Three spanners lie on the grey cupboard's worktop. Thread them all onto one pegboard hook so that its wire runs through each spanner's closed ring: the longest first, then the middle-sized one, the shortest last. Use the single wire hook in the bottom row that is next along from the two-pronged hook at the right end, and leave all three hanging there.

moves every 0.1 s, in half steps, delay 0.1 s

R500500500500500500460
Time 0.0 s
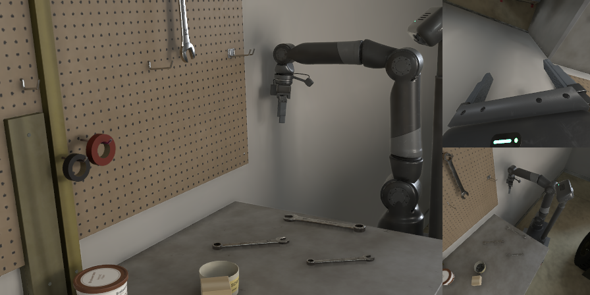C514 R550596726491600500494500400110e643547677

R500502494500500500460
R501506485499502497460
R503514467498504495500
R506522449496506492500
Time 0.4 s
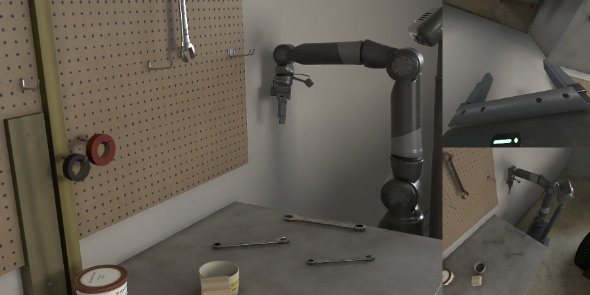C514 R550597724492600500493499400107e643547677

R509530429494510492460
R510540412493512489460
R513546398492514487462
R513548392493514485500
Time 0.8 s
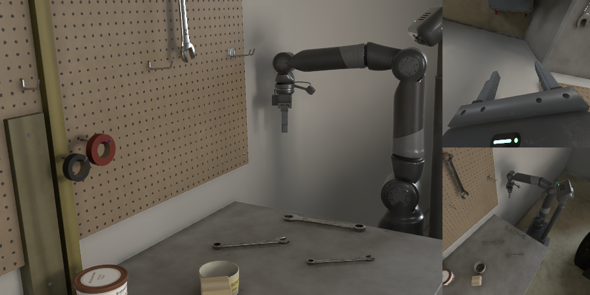C514 R552604709498600497486496401071e646547675

R516548391493514485500
R516548391495514485500
R518548392495514485500
R518548392495514485500
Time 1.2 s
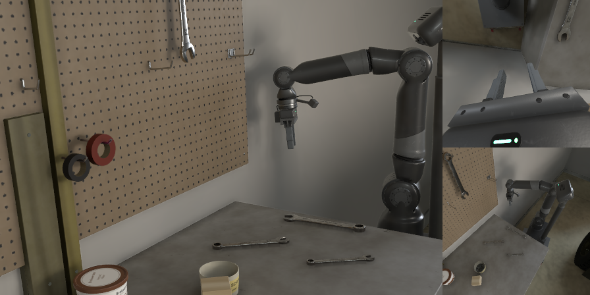C514 R555614687508599492475495403047e648547673

R520548392495514485500
R521548393495514485500
R524548392495512485500
R524548392497512484500
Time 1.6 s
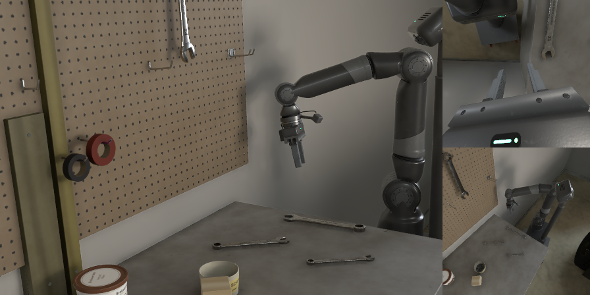C514 R559624665517598488465495406047e647547673

R524548392497514484500
R526548392497516486500
R526546397496514488500
R526546403496512488500
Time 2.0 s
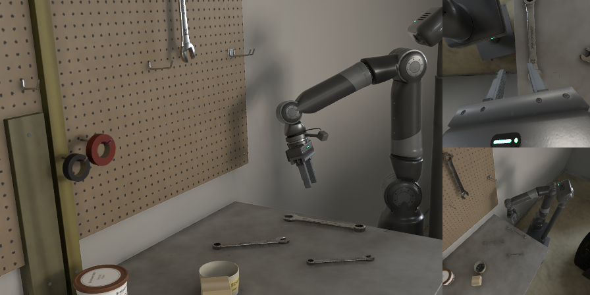C514 R564634643526595485456498410047e642547673

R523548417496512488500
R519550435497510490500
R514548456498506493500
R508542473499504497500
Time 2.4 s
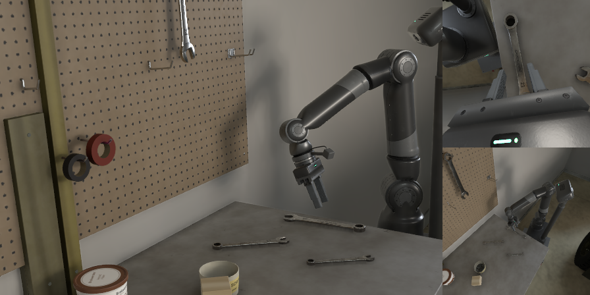C514 R568644627532593481449500414047e635548673

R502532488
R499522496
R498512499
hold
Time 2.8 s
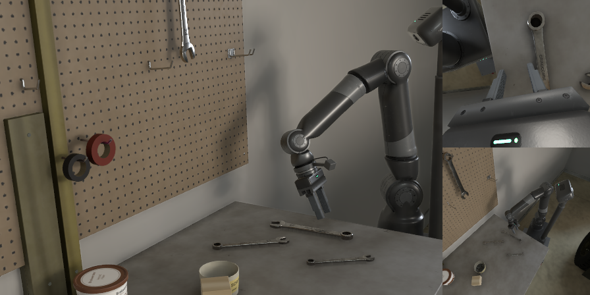C514 R569650625533592480448500415047e630548673

hold
R500498500
R496498494
R486498485
R474500472499500497500
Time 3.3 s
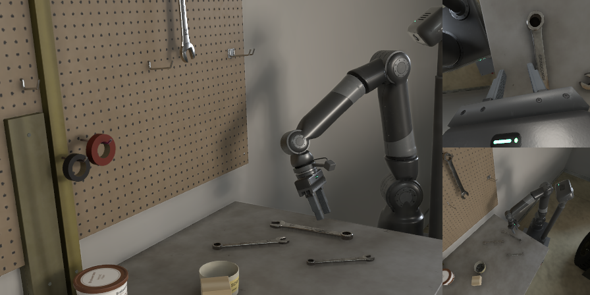C514 R568651624532593480448500415047e629548673

R465500462
R461500456
R460500458500498500500
R467500467
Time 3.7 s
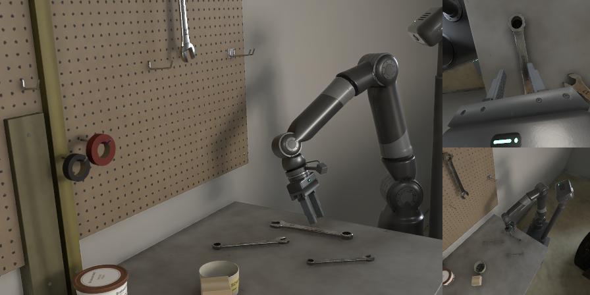C514 R561651616534592480448500414047e620550672

R478500477
hold
R497500497
hold
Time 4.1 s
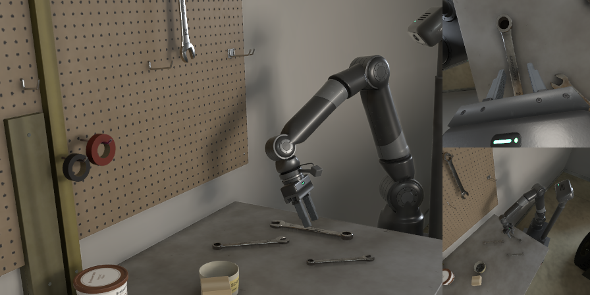C514 R557651613534592480449500414047e613552672

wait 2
R501504503498502499500
R503510503
R502512505500504500500
R503510503
R503510503500504500500
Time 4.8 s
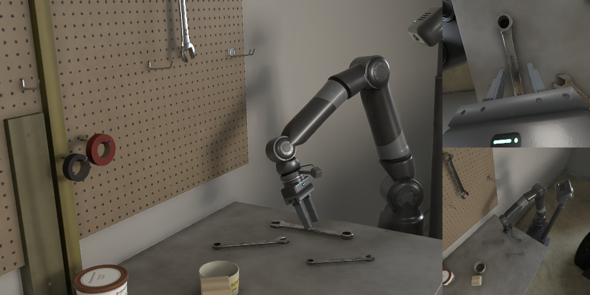C514 R558652613534592479448500415047e613552672

R503510503500504500500
R501510503
R499510502
R500512500
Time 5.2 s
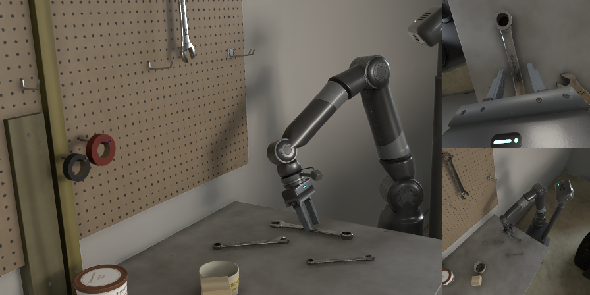C514 R558654614533592479446500416047e613552672

R500512500
R500512500
R500512500
R502512501
